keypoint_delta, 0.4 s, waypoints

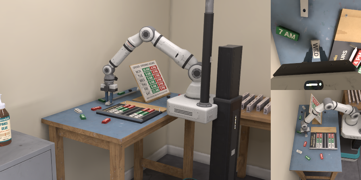R -182 639 2307, -1 100 0, 92 1 -40, 23. Base. Camera 669, 0 24 97, 100 0 0

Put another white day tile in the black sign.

R529461491527501498472500500 B500500500
